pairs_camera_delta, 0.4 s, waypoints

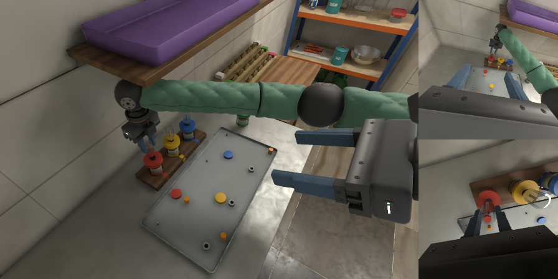R -206 21 745, 1 68 73, 54 -62 57, 31. L 117 23 304, -72 -4 69, 57 -61 55, 75. Base. Camera 725, -1 -69 -73

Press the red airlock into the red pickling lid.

R: position x=+2 y=+9 z=+10 rotation rx=+0.0 ry=+0.0 rz=+0.0 grip=-10 | L: position x=+0 y=+0 z=+0 rotation rx=+0.0 ry=+0.0 rz=+0.0 | base forward=+0 left=+0 turn_left=+0.0
